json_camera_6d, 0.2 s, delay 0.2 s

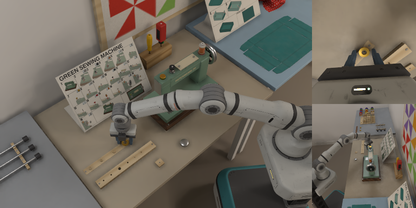R -143 173 1477, 0 61 79, 100 7 -5, 47. Base. Camera 2079, 0 -61 -79
{"arm": {"position": [-0.143, 0.173, 1.477], "rotation": [0.085, -0.792, 0.605, 0.996, 0.069, -0.050], "gripper": 0.047}, "base": [0.000, 0.000, 0.000]}

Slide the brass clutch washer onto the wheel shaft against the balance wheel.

{"arm": {"position": [-0.144, 0.174, 1.478], "rotation": [0.085, -0.792, 0.604, 0.996, 0.067, -0.051], "gripper": 0.002}, "base": [0.000, 0.000, 0.000]}
